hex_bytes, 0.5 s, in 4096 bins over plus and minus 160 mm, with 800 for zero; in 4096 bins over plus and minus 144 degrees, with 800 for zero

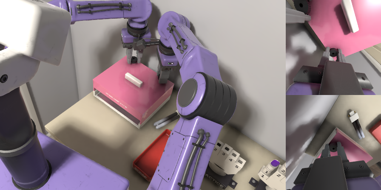R 139 642 648, 0 100 0, 15 0 -99, 26. L 36 642 729, 0 100 0, -98 0 -22, 26. Base. Camera 749, 8 75 65, 99 -11 0

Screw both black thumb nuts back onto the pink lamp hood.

8007FE8078017FE5FC9BE8008008008007FF5FC9BC800800800
